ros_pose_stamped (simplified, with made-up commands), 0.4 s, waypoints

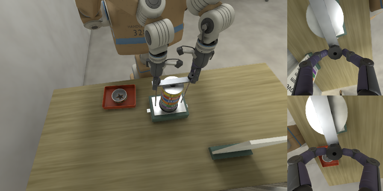R 408 -74 305, 0 0 -100, 90 -44 0, 30, tips 0 -25 129, 0 22 130. L 431 80 322, 0 0 -100, -90 44 0, 32, tips 0 24 146, 0 -24 147. Base. Camera 720 -190 774, -49 8 -87, 27 96 -6
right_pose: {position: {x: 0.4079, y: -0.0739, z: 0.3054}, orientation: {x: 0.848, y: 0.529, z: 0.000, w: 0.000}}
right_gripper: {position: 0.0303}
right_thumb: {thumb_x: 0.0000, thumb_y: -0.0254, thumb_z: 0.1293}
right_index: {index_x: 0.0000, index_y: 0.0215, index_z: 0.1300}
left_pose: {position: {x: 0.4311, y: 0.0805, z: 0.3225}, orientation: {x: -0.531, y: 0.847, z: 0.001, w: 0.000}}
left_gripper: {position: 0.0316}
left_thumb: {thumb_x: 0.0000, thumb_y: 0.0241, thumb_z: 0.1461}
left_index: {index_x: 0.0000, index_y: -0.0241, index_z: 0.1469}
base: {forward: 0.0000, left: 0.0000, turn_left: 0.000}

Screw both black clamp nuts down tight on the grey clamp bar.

right_pose: {position: {x: 0.4075, y: -0.0729, z: 0.3052}, orientation: {x: 0.939, y: 0.343, z: -0.002, w: 0.000}}
right_gripper: {position: 0.0125}
right_thumb: {thumb_x: 0.0000, thumb_y: -0.0122, thumb_z: 0.1242}
right_index: {index_x: 0.0000, index_y: 0.0026, index_z: 0.1208}
left_pose: {position: {x: 0.4309, y: 0.0803, z: 0.3218}, orientation: {x: -0.343, y: 0.939, z: 0.002, w: 0.000}}
left_gripper: {position: 0.0124}
left_thumb: {thumb_x: 0.0000, thumb_y: 0.0052, thumb_z: 0.1388}
left_index: {index_x: 0.0000, index_y: 0.0048, index_z: 0.1352}
base: {forward: 0.0001, left: -0.0004, turn_left: -0.001}
